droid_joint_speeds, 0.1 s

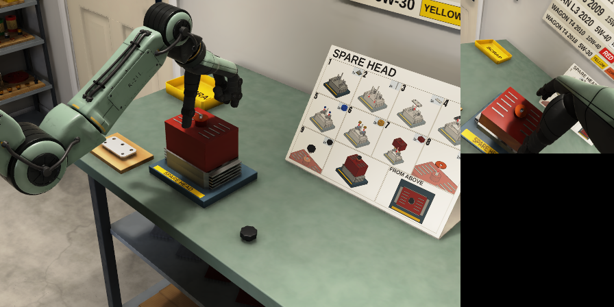R joints -9 30 93 2 -85 -3, 732 135 193, 0 0 -100, 98 22 0, 115, tips 19 -13 147, 31 125 149, 8 126 150, -14 49 80. Torso joints 752. Base. Camera 111 -810 785, 49 69 -53, 81 -58 0

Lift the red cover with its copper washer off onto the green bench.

[-0.22, 0.02, -0.03, -0.30, 0.01, 0.43, 0.00, 0.000, 0.000, 0.000, 0.000, 0.000, 0.000, 0.000, 0.000, 0.000, 0.000, 0.000, 0.000, 0.000, 0.000, 0.000, 0.00]
